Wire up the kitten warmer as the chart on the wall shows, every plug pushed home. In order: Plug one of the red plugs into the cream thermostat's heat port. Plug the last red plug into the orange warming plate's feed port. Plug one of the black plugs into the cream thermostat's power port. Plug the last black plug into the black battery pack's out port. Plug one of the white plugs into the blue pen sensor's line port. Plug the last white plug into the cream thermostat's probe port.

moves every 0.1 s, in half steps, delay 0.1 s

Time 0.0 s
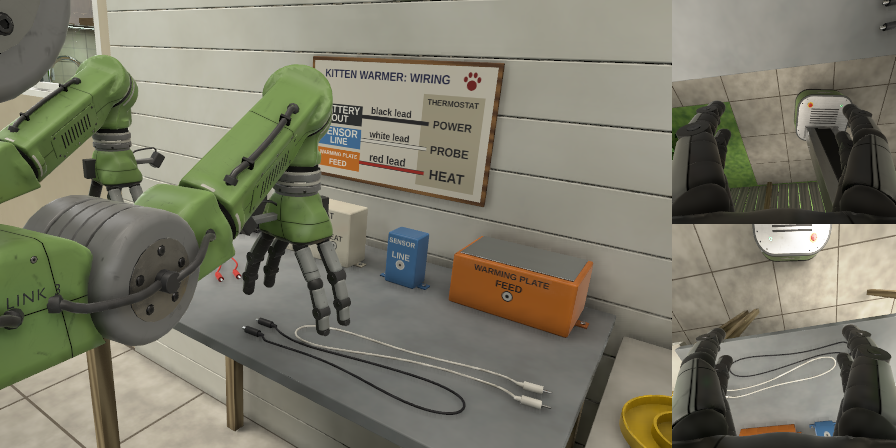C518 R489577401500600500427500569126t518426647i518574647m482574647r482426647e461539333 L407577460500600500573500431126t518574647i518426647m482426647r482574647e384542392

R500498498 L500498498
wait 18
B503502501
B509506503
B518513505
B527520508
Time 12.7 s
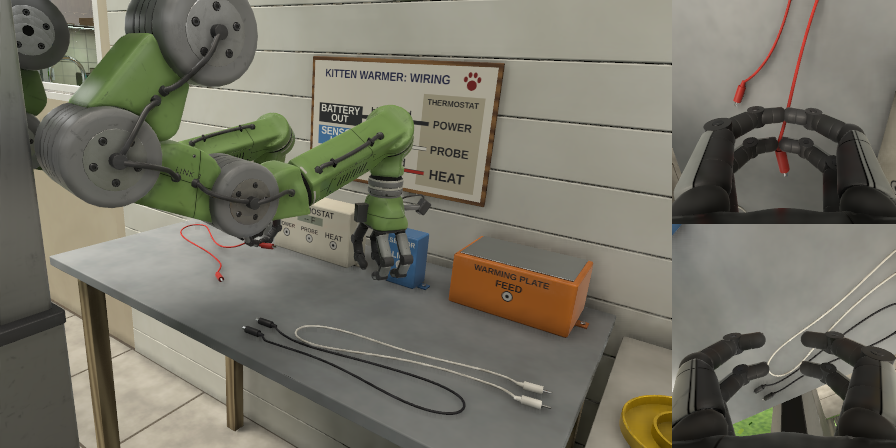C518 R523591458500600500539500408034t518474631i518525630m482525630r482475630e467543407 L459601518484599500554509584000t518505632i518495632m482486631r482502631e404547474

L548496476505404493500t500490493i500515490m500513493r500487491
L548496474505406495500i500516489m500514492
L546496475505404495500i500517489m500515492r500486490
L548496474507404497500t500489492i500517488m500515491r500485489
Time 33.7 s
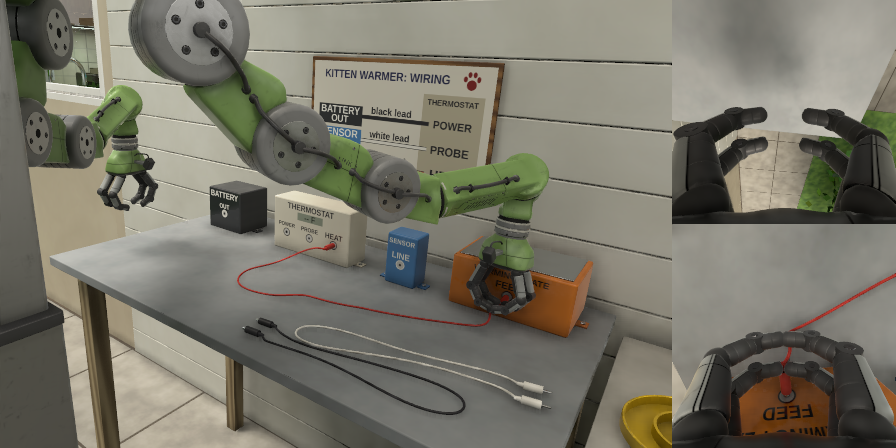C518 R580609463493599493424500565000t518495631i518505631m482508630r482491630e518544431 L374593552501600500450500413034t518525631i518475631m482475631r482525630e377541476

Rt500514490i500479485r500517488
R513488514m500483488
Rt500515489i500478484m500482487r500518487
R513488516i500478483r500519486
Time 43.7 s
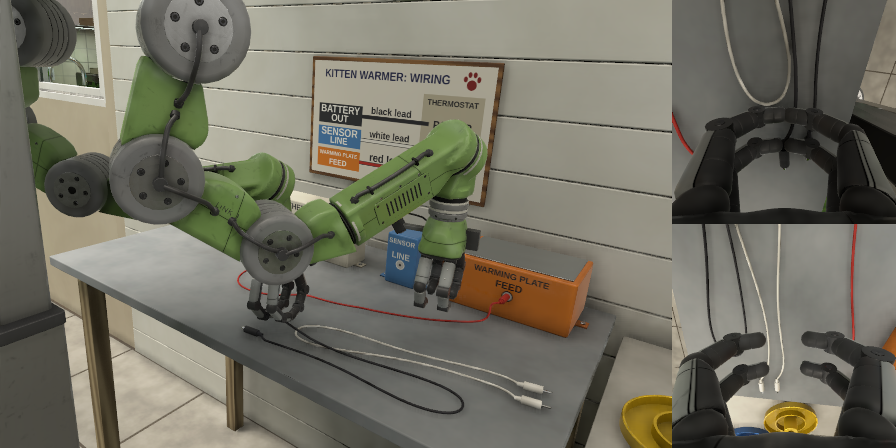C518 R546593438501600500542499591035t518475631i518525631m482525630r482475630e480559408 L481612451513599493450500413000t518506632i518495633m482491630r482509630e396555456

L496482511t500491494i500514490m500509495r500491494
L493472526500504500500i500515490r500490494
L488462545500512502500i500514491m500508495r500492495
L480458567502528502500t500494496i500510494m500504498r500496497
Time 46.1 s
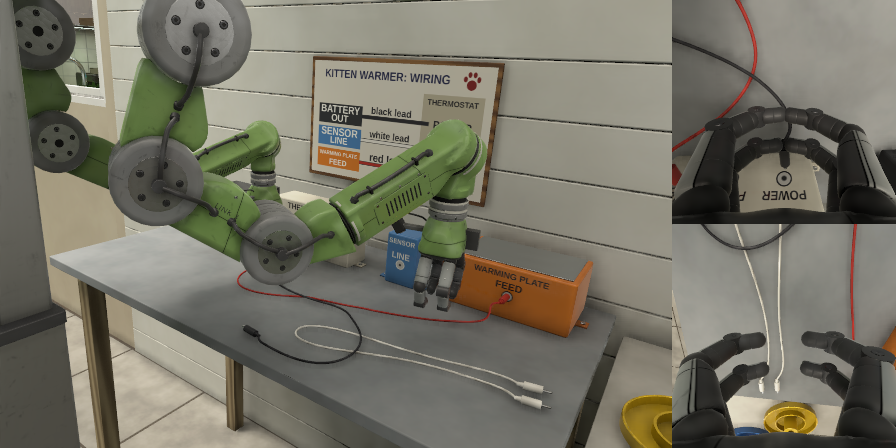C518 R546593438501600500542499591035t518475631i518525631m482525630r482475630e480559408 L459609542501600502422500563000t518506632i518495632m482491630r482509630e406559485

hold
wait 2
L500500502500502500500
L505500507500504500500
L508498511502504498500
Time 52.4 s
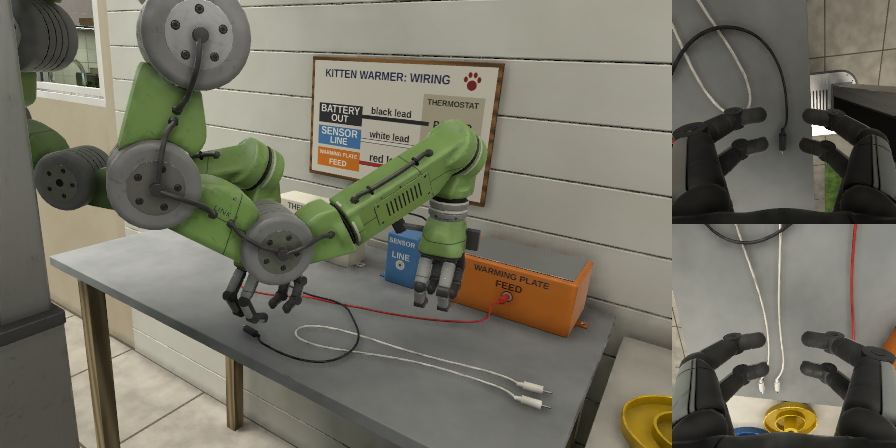C518 R546593438501600500542499591035t518475631i518525631m482525630r482475630e480559408 L476604440511599490432500427035t518525631i518475631m482475630r482525630e393552454

L496506503t500495500i500505500m500505500r500495500e498492500
L494516503
L491528506i500505500m500505500r500495500
R498498500500500500500 L487538509t500497500i500505500m500504500r500495500
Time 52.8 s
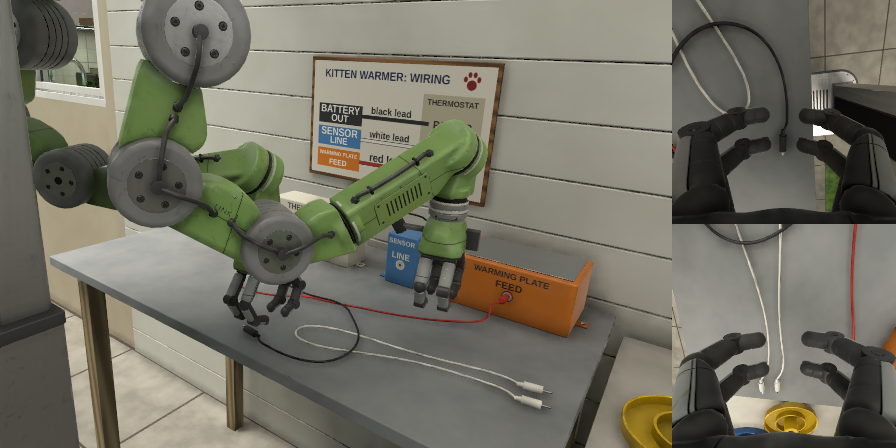C518 R546594438501600500542500591035t518475631i518525631m482525630r482475630e480559408 L476607440511599490432500427027t518521631i518479631m482479630r482521630e392551455

L487542507
L491540506t500498500
L494534503502498500500t500500499i500503499m500503499r500498499
L496528501t500497498i500507497m500507497r500493497
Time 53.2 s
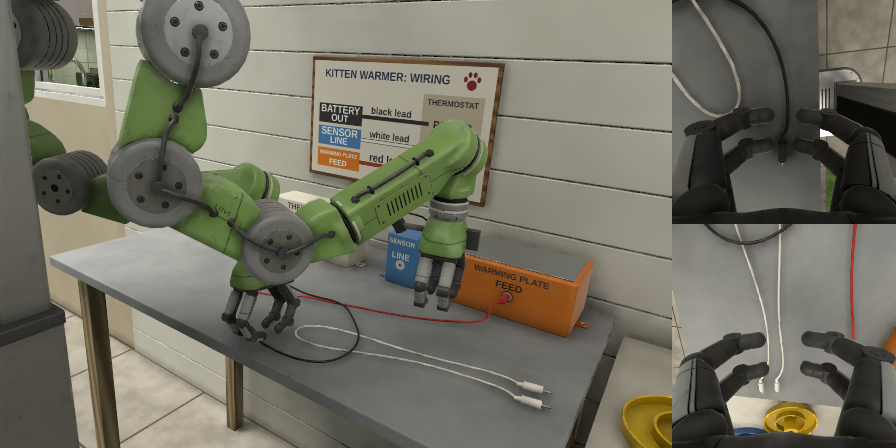C518 R546593438500600500542500591035t518475631i518525631m482525630r482475630e480559408 L474616442511599490432500427021t518519631i518482631m482482630r482518630e390554455

L498518500t500501500i500501500m500501500r500499500
L496510501t500499501i500498501m500498501r500501501
L498504498
R496498499 Lr500503501
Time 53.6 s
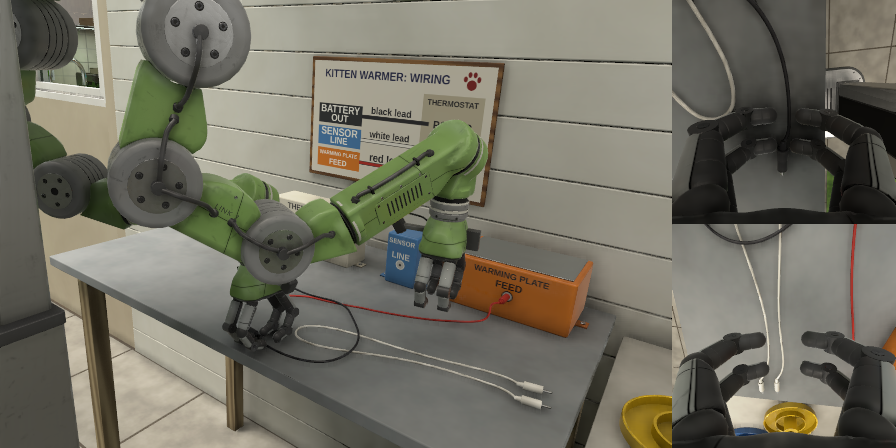C518 R546594438500600500542500591035t518475631i518525631m482525630r482475630e480559408 L474619442511599491432501426018t518518631i518484630m482485629r482515629e390555455

Li500499500m500497502r500504502
Lt500497500i500503500m500501502r500500502
Lt500494500i500505500m500503502r500497502
Li500505500
Lt500495500i500505500m500504501r500496501
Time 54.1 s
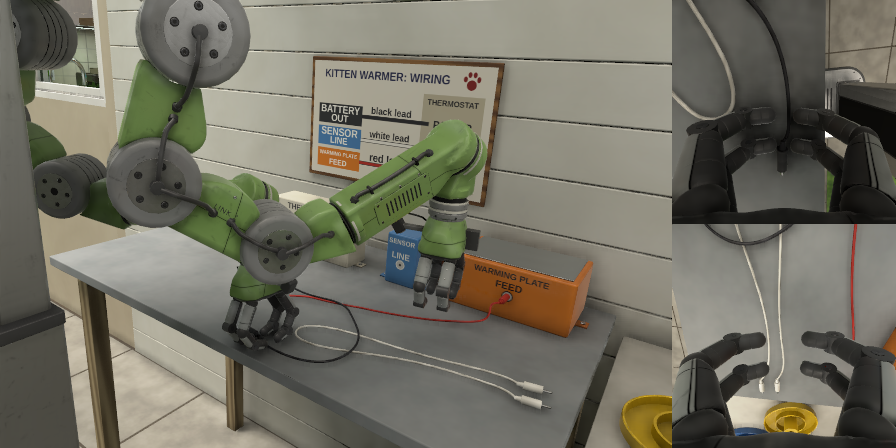C518 R546594438500600500542500591035t518475631i518525631m482525630r482475630e480559408 L474619442511599491432501426014t518515631i518485631m482485630r482515630e390555455

Lt500496500i500505500m500504501r500496501
Li500505500m500504501r500496501
Lt500496500i500505500m500504501r500496501
Lt500496500i500505500m500499501r500501501
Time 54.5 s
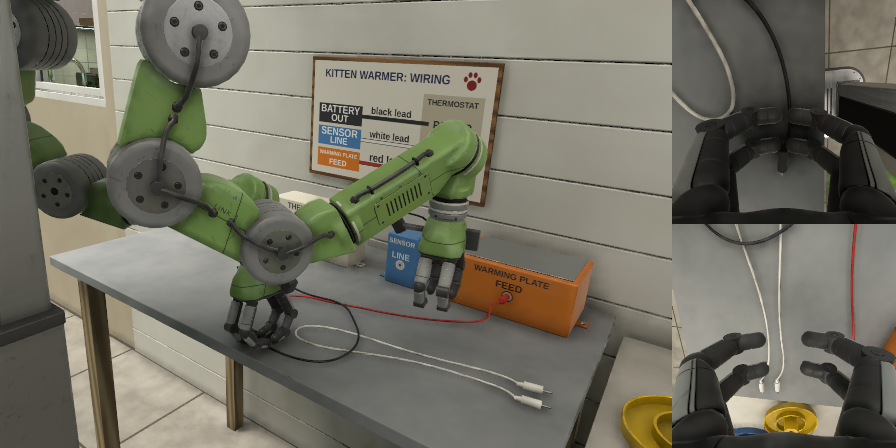C518 R546594438500600500542500591035t518475631i518525631m482525630r482475630e480559408 L474619442511599491432501426003t518509631i518491631m482489630r482510630e390555455

Lt500496499i500505499m500499500r500501500
Lt500495499i500506499
L496504501t500495499i500506499
Li500506499
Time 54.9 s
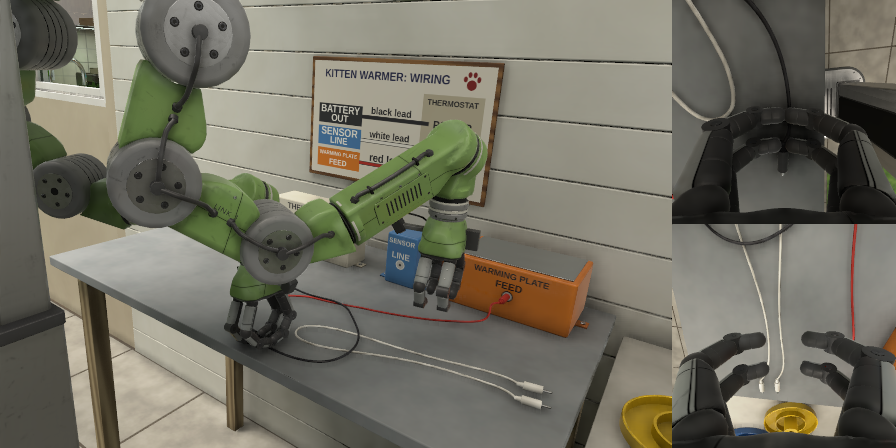C518 R546594438500600500542500591035t518475631i518525631m482525630r482475630e480559408 L474619442511599491432501426000t518506631i518494632m482490630r482510630e390555455

Lt500494499
Lt500496497i500507495m500504499r500497499
Lt500490492i500517488m500513493r500487493
L498498500t500484487i500525479m500521486r500479486
L498490500t500483486i500526478m500522484r500478484
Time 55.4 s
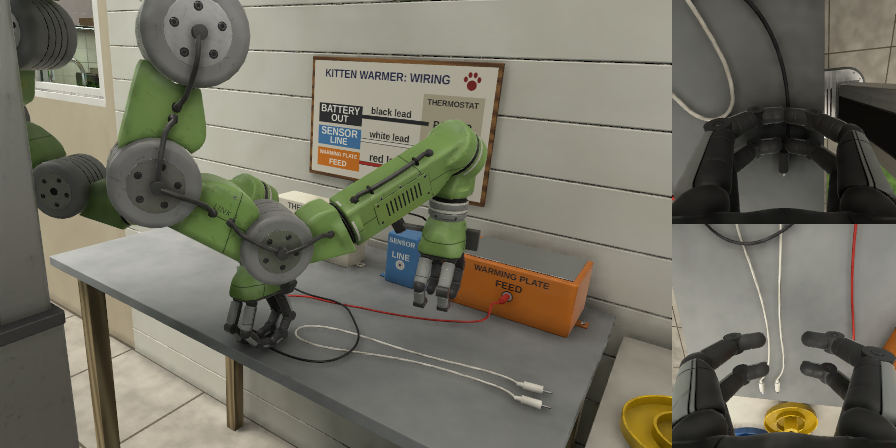C518 R546593438500600500542500591035t518475631i518525631m482525630r482475630e480559408 L474619442511599491432501426000t518505631i518495632m482491629r482509629e390555455

L498476500
L498468500m500521485r500479485
L496470499
L496478499
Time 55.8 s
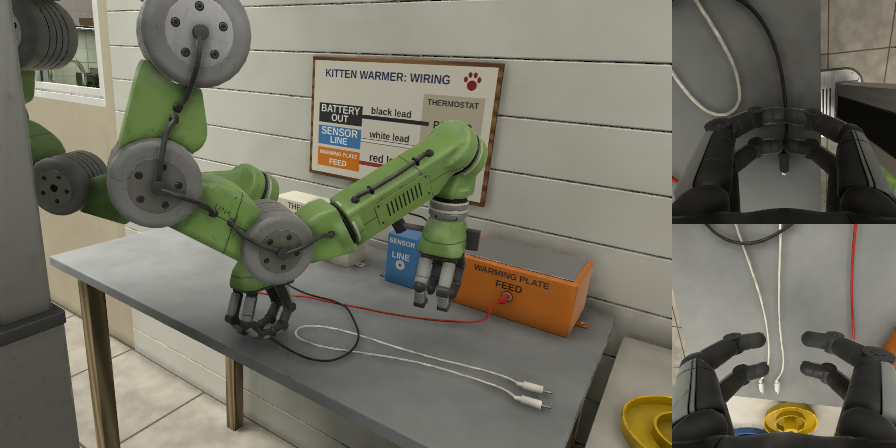C518 R546594438500600500542500591035t518475631i518525631m482525630r482475630e480559408 L474614442511599491432501426000t518504631i518495631m482492629r482508629e390554455

L498488498
hold
L498498500
hold
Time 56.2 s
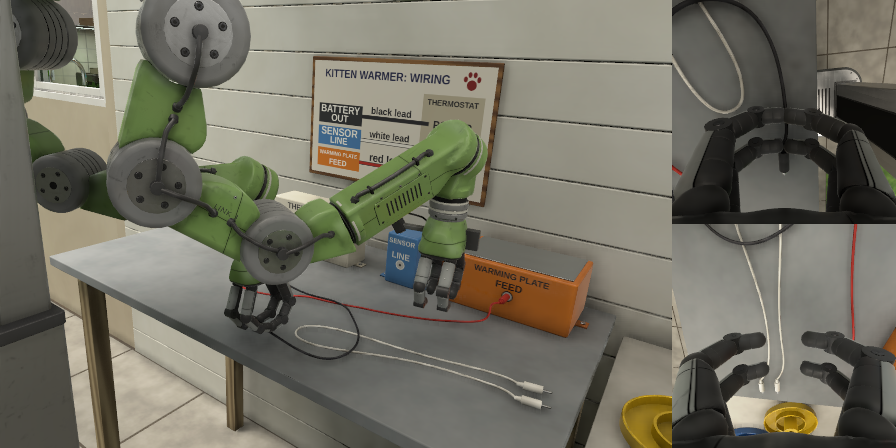C518 R546594438500600500542500591035t518475631i518525631m482525630r482475630e480559408 L474612442511599491432501426000t518504631i518495631m482492629r482508629e390553455

hold
L495488505
L491476516500502500500
L484464534500504500500
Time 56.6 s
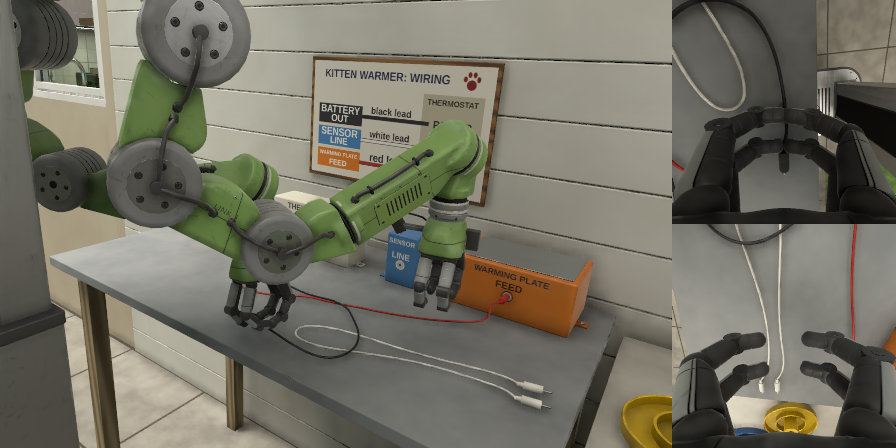C518 R546594438500600500542500591035t518475631i518525631m482525630r482475630e480559408 L473610443511599491432501427000t518504631i518495631m482492629r482508629e390553455

L477458551500508500500e485492507
L469462571500516500500e483500507
L460470589500524502500e481502508
L454482600502532502500e483500507
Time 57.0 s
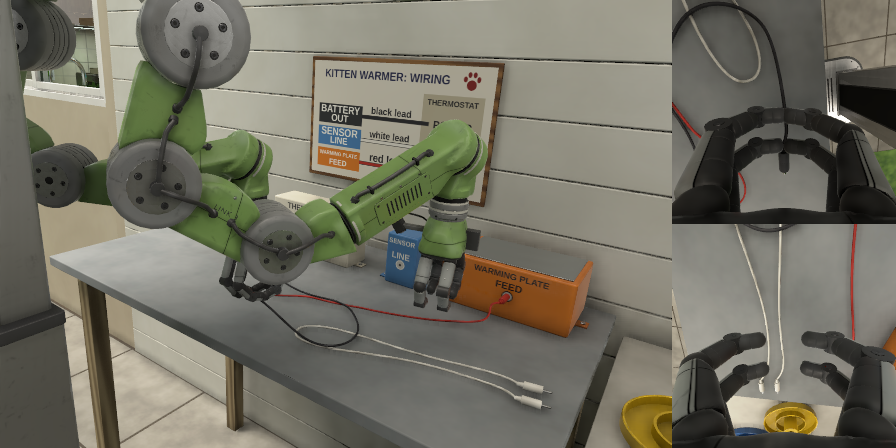C518 R546593438500600500542500591035t518475631i518525631m482525630r482475630e480559408 L468603455511599489426501433000t518504631i518495631m482492629r482508629e386551456

L451494605502536502500e487502507
L447500606503538504500e493504507
L447500606505538503500e502504508
L449498608504538501500
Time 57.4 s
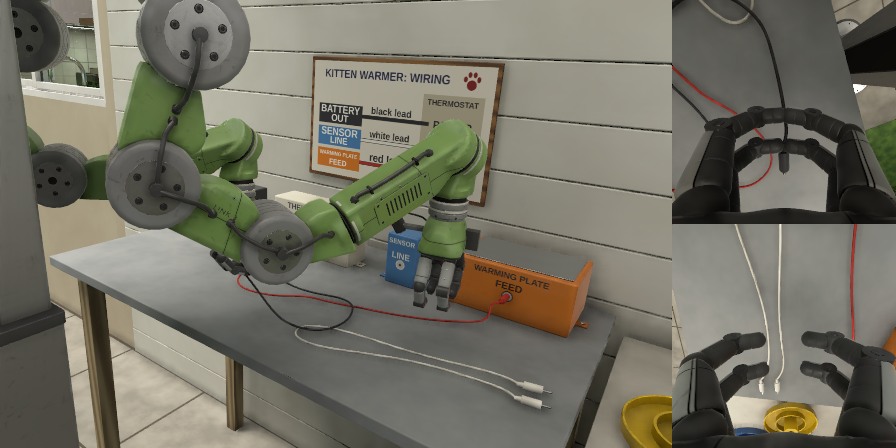C518 R546593438500600500542500591035t518475631i518525631m482525630r482475630e480559408 L458601478507599488411500455000t518504631i518495631m482492629r482508628e383552458

L449498608504536501500
L452500609504536501500
L458502610504536501500
L464500611504534501500
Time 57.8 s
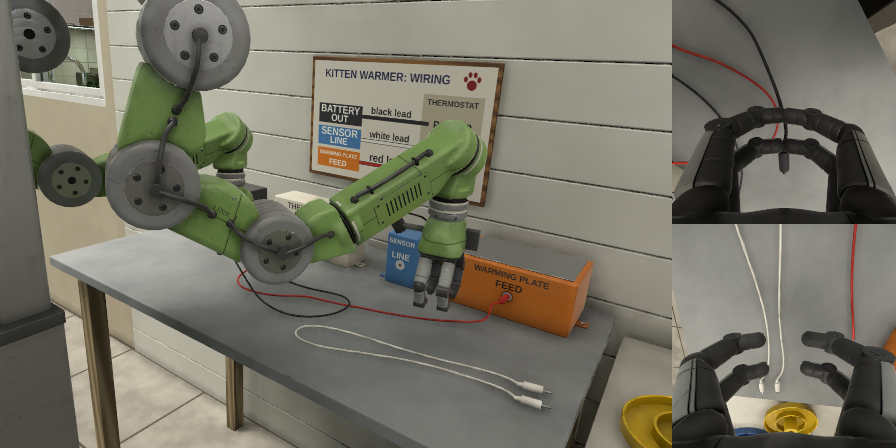C518 R546593438500600500542500591035t518475631i518525631m482525630r482475630e480559408 L448601501504599488402501480000t518504631i518495631m482492629r482508628e385553461

L466500610504532501500
L462498607504532501500
L453498603504532501500
L436498592504534501500
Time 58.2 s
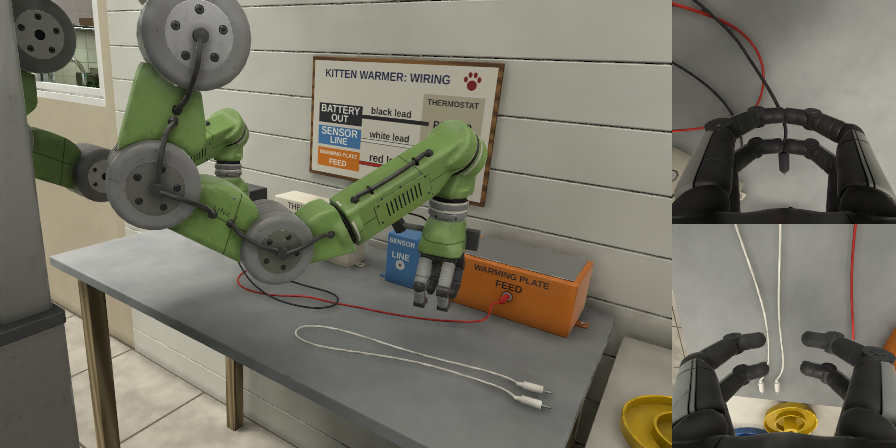C518 R546594438500600500542500591035t518475631i518525631m482525630r482475630e480559408 L440601525500599489400501504000t518504631i518495631m482492629r482508628e391553472

L422498582504536501500e494498534
L413498576504538499500
L410498574504538499500
L414498580504540501500e490500541
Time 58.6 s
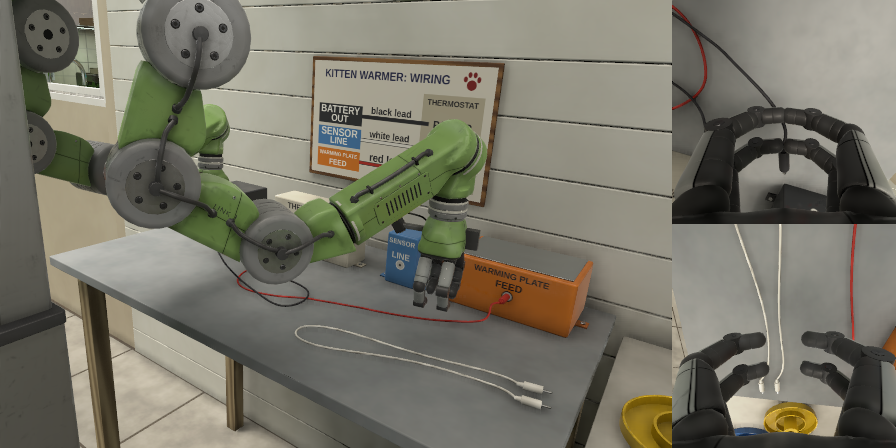C518 R546593438500600500542499591035t518475631i518525631m482525630r482475630e480559408 L424601542498599490405501531000t518504631i518495631m482492629r482508629e391553480

L423500584504540501500
L437506583504536499500
L454512580504530499500
L479520571504522501500
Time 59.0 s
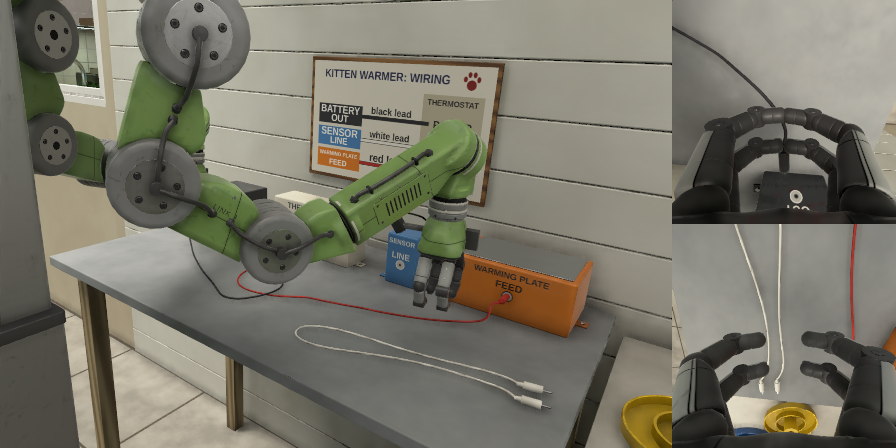C518 R546593438500600500542500591035t518475631i518525631m482525630r482475630e480559408 L409602560497600492417502555000t518504631i518495631m482492629r482508629e389553491

L502528561504514501500
L518526550
L524520538
L519512525
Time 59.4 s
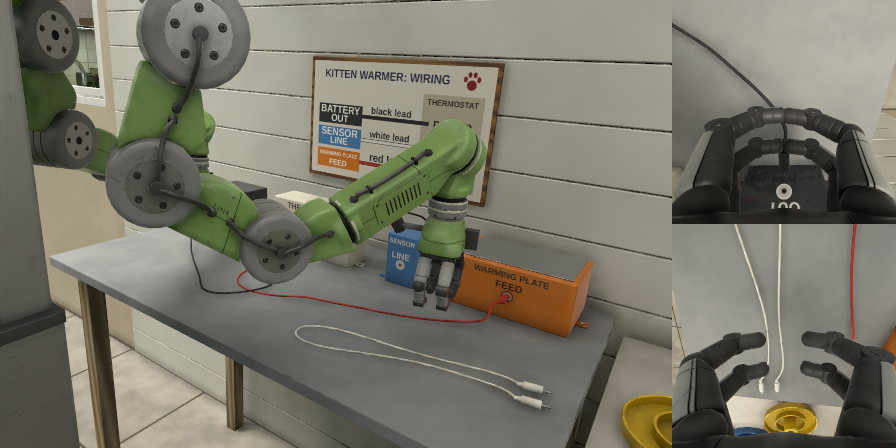C518 R546593438501600500542500591035t518475631i518525631m482525630r482475630e480559408 L410608573496600493422501562000t518504631i518495631m482492629r482508629e391553502

L511504514
L505500505
hold
hold
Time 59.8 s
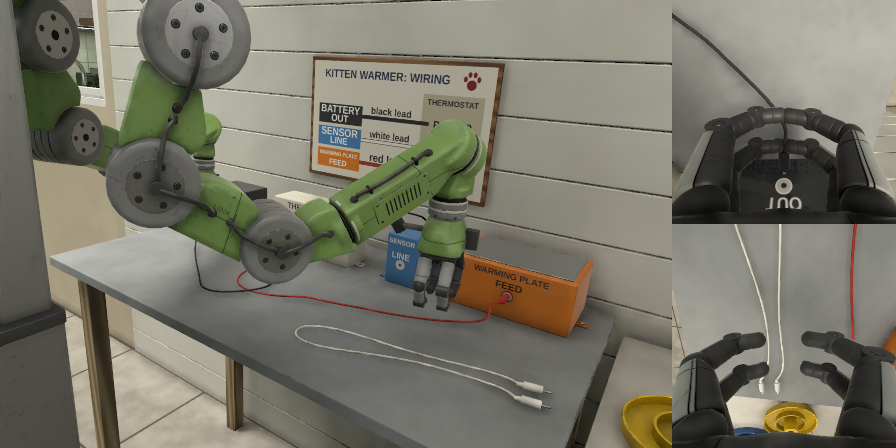C518 R546593438501600500542500591035t518475631i518525631m482525630r482475630e480559408 L412609576495600494422500562000t518504631i518495631m482492629r482508629e393552506

hold
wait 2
L502498498
hold
hold
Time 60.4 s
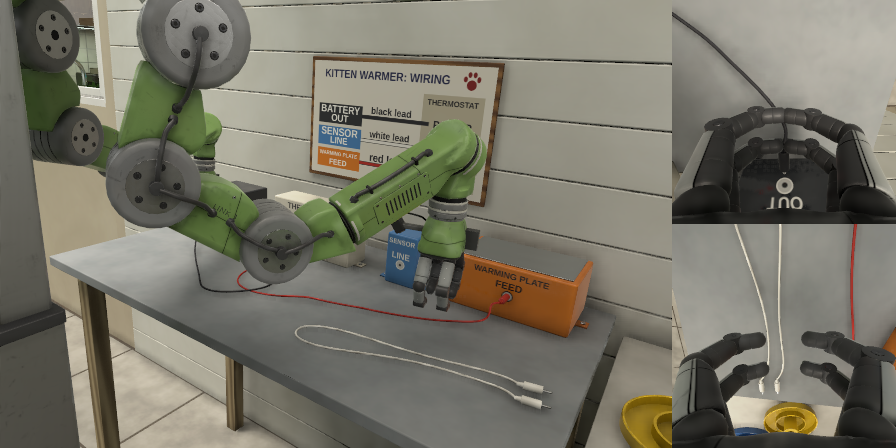C518 R546593438501600500542500591035t518475631i518525631m482525630r482475630e480559408 L412609576495600494422500562000t518504631i518495631m482492629r482508629e393552505

hold
L500498502
L503496507502502498500
L506496511
L506496509504502497500
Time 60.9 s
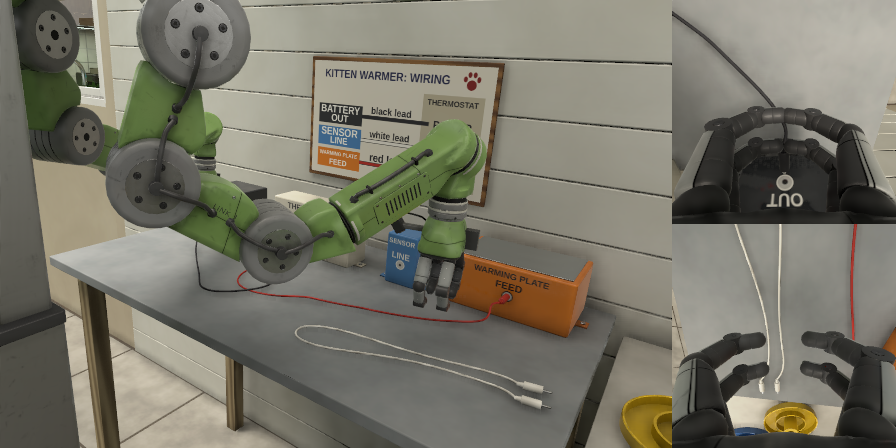C518 R546593438501600500542500591035t518475631i518525631m482525630r482475630e480559408 L413609577496600495422500563000t518504631i518495631m482492629r482508629e393552506

L505496507
L505496507
L505496507
L505498507
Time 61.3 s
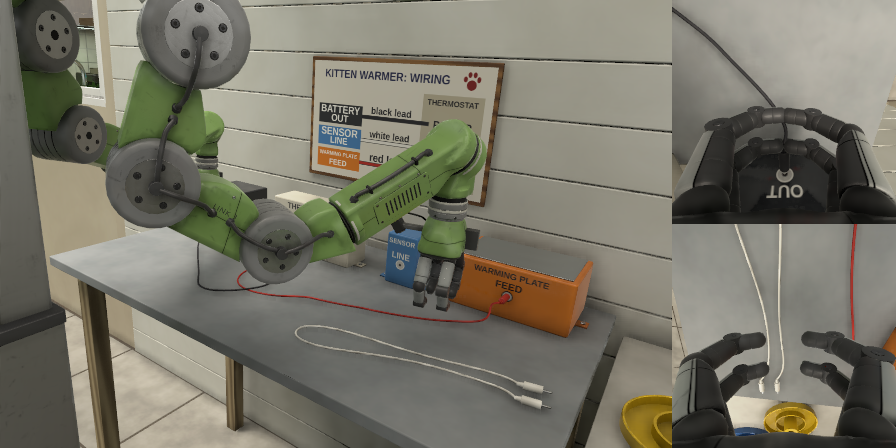C518 R546593438501600500542500591035t518475631i518525631m482525630r482475630e480559408 L414609579497600496422500563000t518504631i518495631m482492629r482508629e394551508

L505498507
L505498507
L508496509
L508494509
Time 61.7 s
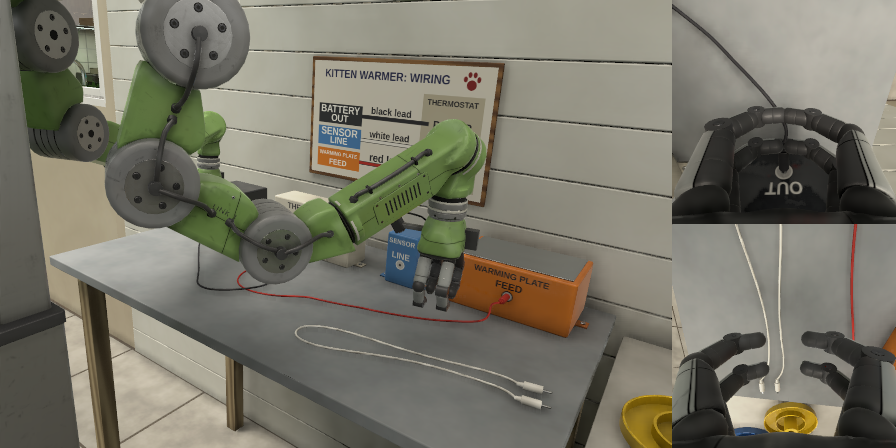C518 R546593438501600500542499591035t518475631i518525631m482525630r482475630e480559408 L415609580497600496422500563000t518504631i518495631m482492629r482508629e394550509

L508494509
L510494510
L511494512
L511494512
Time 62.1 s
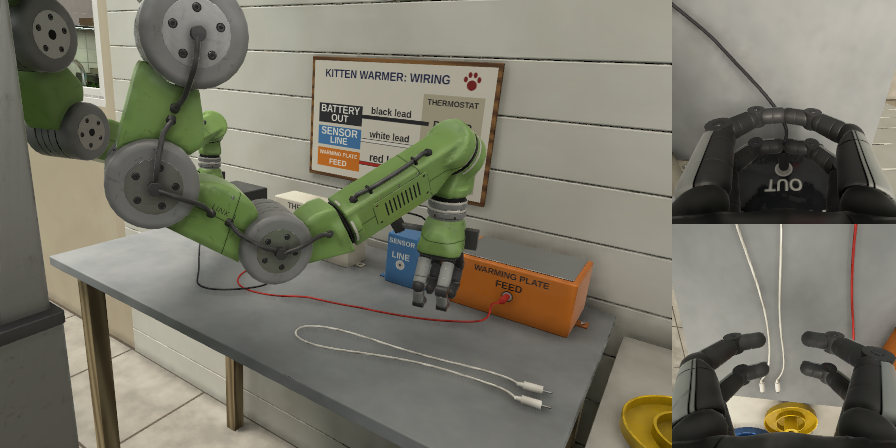C518 R546593438501600500542499591035t518475631i518525631m482525630r482475630e480559408 L416608581497600496422500563000t518504631i518495631m482492629r482508629e395549510

L510496510
L510494510
hold
L509492513
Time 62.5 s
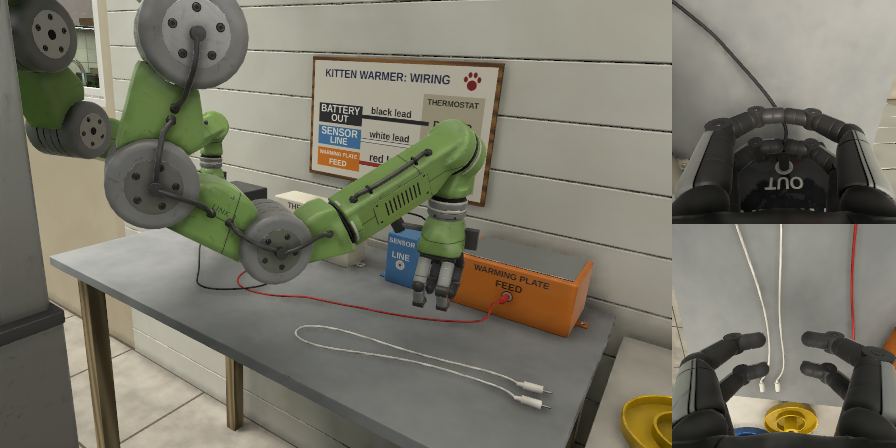C518 R546593437501600500542499591035t518475631i518525631m482525630r482475630e480559408 L416609582497600496423500563000t518504631i518495631m482492629r482508629e395548511

hold
hold
R513502493498500502500 L505492507t500484488i500525480m500520486r500480486
R528504485497500507500e523478502 L502492502t500492492i500516487m500513491r500488491e501498504
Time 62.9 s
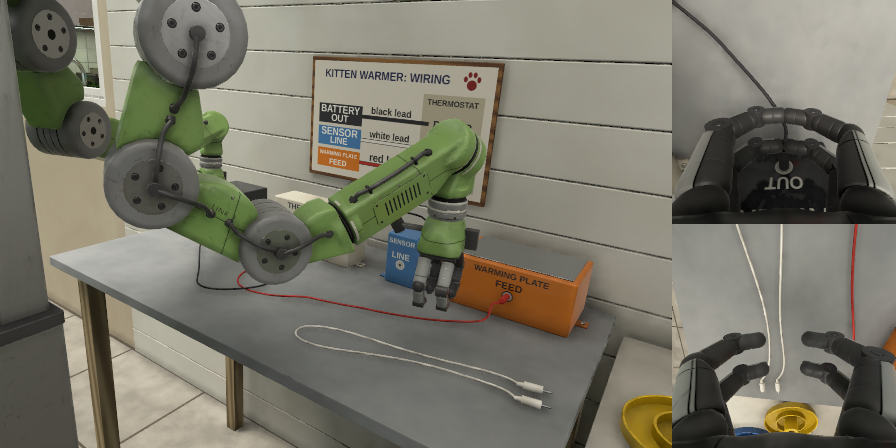C518 R546593437500600500541500591035t518475631i518525631m482525630r482475630e480559408 L416609582497600496423500563000t518504631i518495631m482492629r482508629e395548511

R549508470496500511500 Lt500507498i500496496m500496499r500504499e500496500
R569514454497500515500 Lt500518501i500482499m500484502r500515502
R581522444495500517500 Lt500519503i500480501m500482502r500518502
R582526441495500515500 Li500483502m500482502r500517502
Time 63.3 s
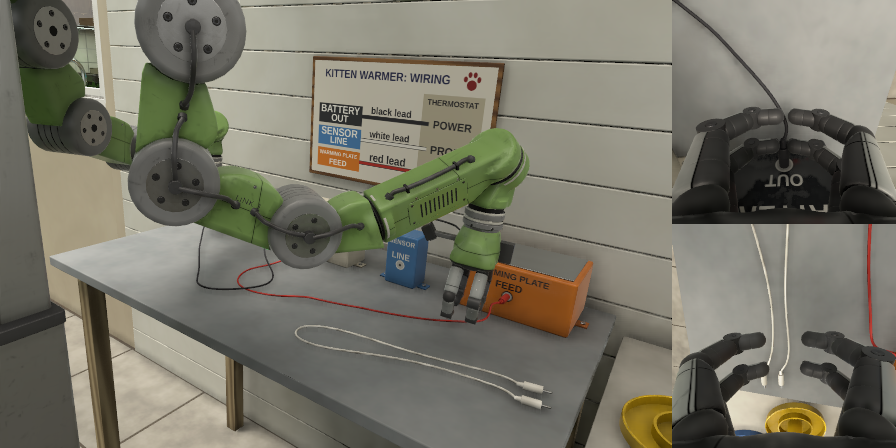C518 R557596430490599497541506591035t518475631i518525631m482525630r482475630e490554409 L417608582497600496423500563012t518515630i518487629m482485629r482515630e395548511

R566528451496498513500 L497492494m500493501r500508501
R544528463498498509500 L492482491t500502500m500499500r500501500
R521524480 L484468483
R507518493 L476456468t500500498
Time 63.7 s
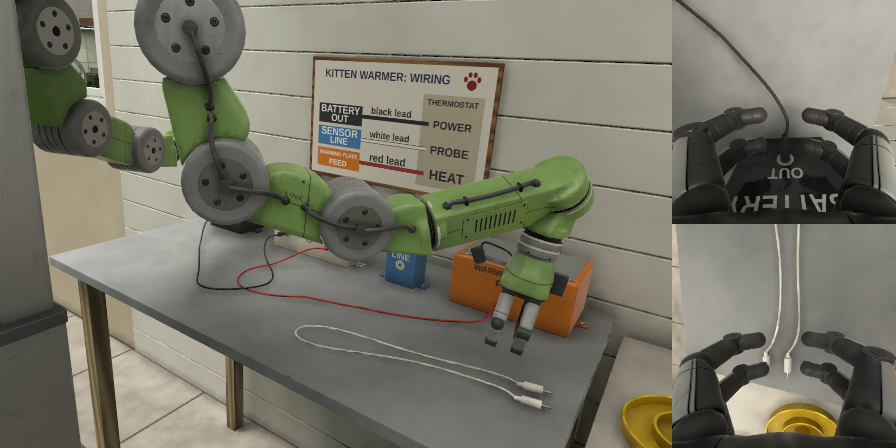C518 R570603421480598495539513591035t518475631i518525631m482525630r482475630e506550409 L416605581497600496423500563034t518525632i518475631m482474631r482526631e395548510

L463450446500500498500
R498500498 L454454429502500498500
L450464422504500497500
L453476427502500498500
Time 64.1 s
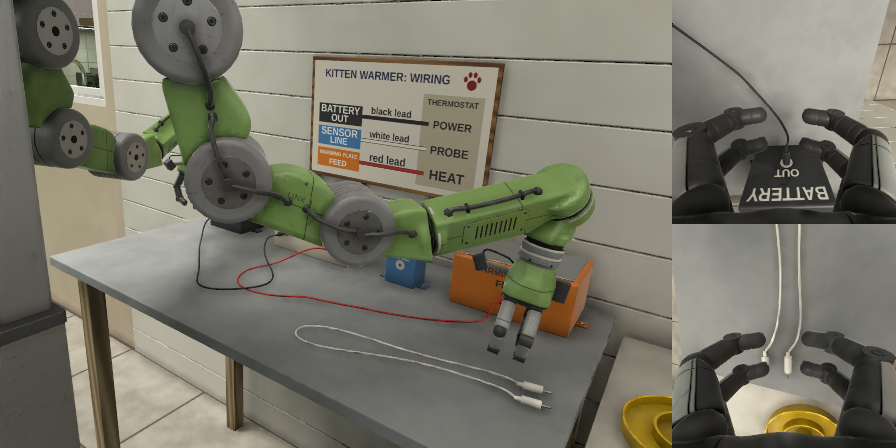C518 R571604420481598494540513591035t518475631i518525631m482525630r482475630e507551408 L408595570499600499422499563034t518525630i518475631m482475631r482525631e390550500

L465488444502500498500
L477496464
L489500484
L495500495
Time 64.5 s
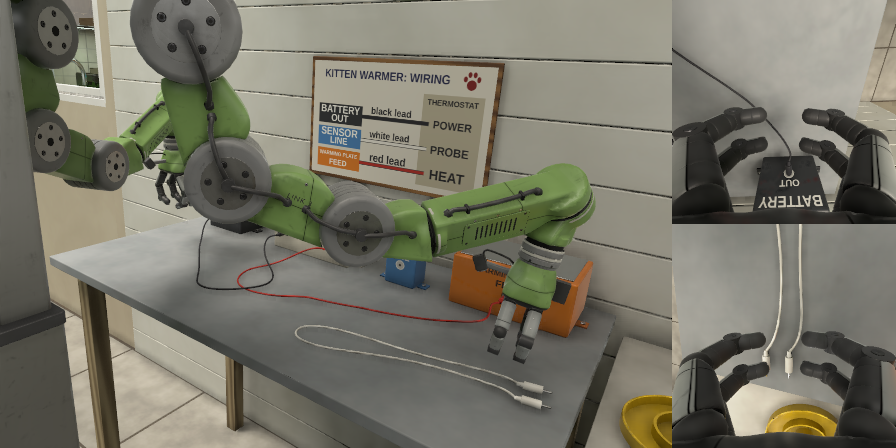C518 R571604420481598495540513591035t518475631i518525631m482525630r482475630e507551408 L402593559500600501422499563034t518525630i518475631m482475631r482525631e385553487

hold
L498500498500500498500
hold
hold
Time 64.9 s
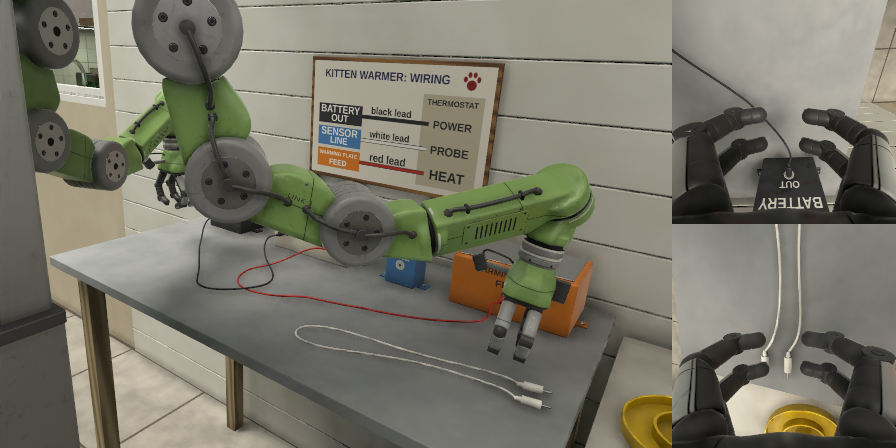C518 R571605421481598495540513591035t518475631i518525631m482525630r482475630e507551408 L402593559501600501422500563034t518525630i518475631m482475631r482525631e385553487

hold
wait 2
L496500501
hold
hold
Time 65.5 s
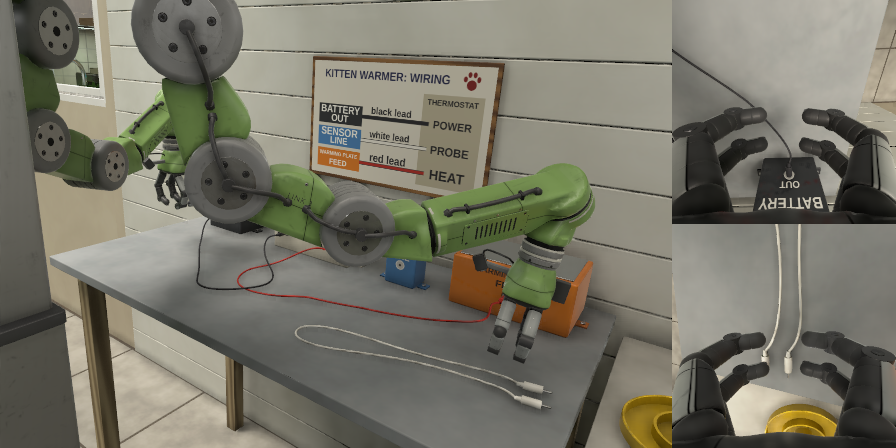C518 R571605420481598495540513591035t518475631i518525631m482525630r482475630e507551408 L402593559501600501422500563034t518525630i518475631m482475631r482525631e385553487

hold
R500506498t500505500i500495500m500495500r500505500
R502516498
R505528495i500495500m500495500
R505538495t500503500i500495500m500495500r500504500
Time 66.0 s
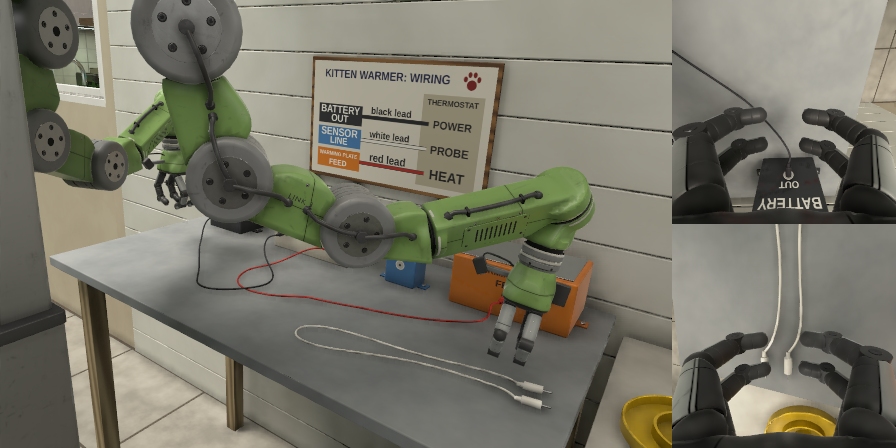C518 R571606420481598495539513591028t518478631i518522631m482522630r482478630e507552408 L402593559501600501422500563034t518525630i518475631m482475631r482525631e385553487

R505540495
R503536495t500502499
R502530498t500500499i500497499m500498499r500502499
R500526498t500503498i500493497m500493497r500507497
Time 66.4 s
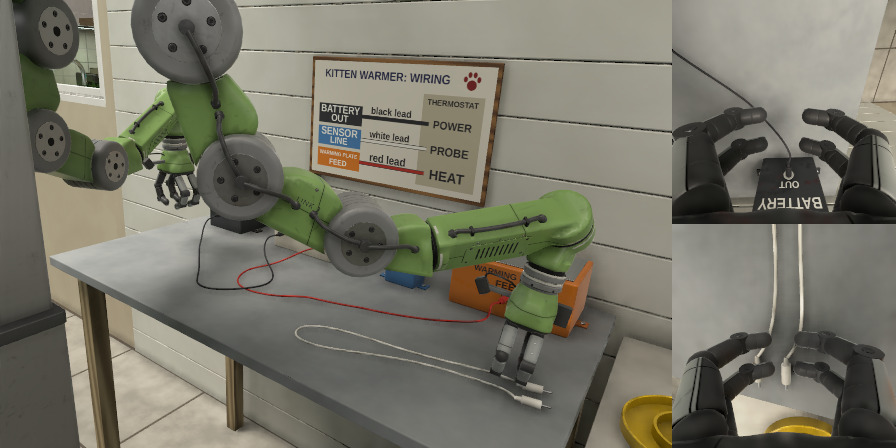C518 R573615419481598494539513591021t518481631i518518631m482518630r482482630e509555408 L402593559501600501422500563034t518525630i518475631m482475631r482525631e385553487

R500516498t500499500i500499500m500499500r500501500
R498510498t500503499i500496499m500496499r500504499
Rt500500501i500504502m500504502r500496502
Rr500496502
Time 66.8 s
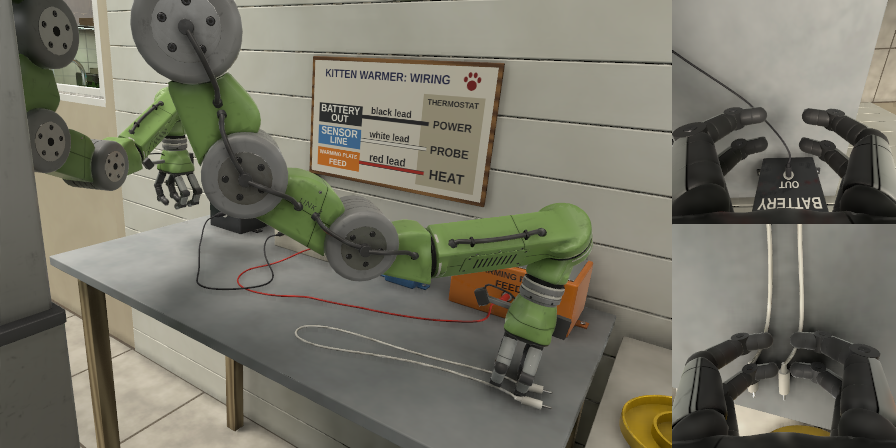C518 R573619419481598495540513591016t518482630i518514630m482514629r482485629e509556408 L402593559501600501422500563034t518525630i518475631m482475631r482525631e385553487

Rm500506503r500495503
Rt500503501i500497501m500501503r500501502
Rt500506500i500495500m500498502r500505500
Rt500506500r500506499
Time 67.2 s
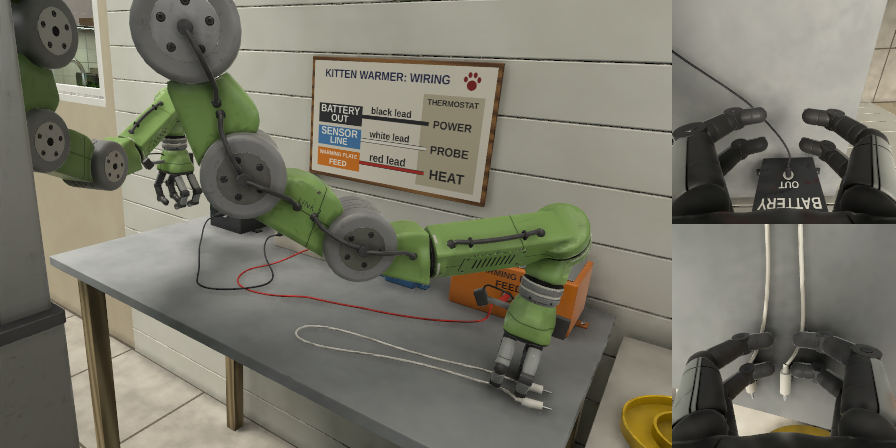C518 R573619419482598495540512591017t518483630i518516630m482514629r482482631e508557408 L402593559501600501422500563034t518525630i518475631m482475631r482525631e385553487

Rt500505500i500495500m500497502r500506499
R495504497t500503500i500495500m500497502r500506500
Rt500503500i500495500m500497502r500505500
Rt500503500i500495500m500497502r500505500
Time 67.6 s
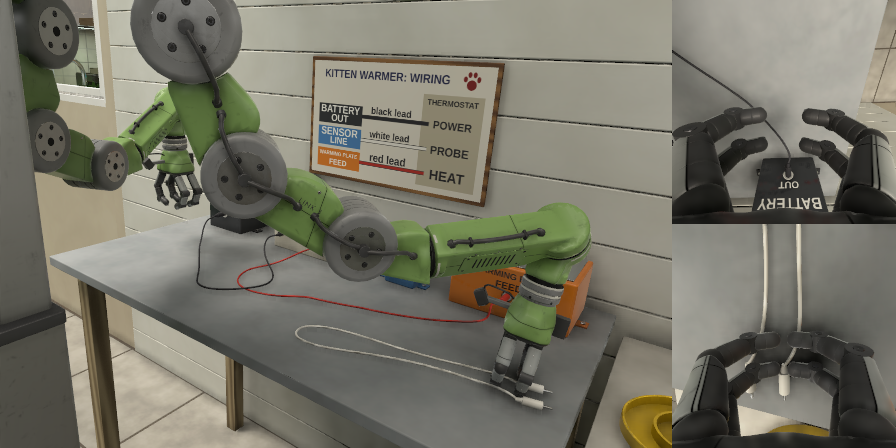C518 R573619420482598495539512591004t518490631i518510631m482510629r482489631e508557408 L402593559501600501422500563034t518525630i518475631m482475631r482525631e385553487

Rt500504500i500495500m500502501r500500499
Rt500504500i500495500
Rt500504500i500494500
Rt500505499i500494499
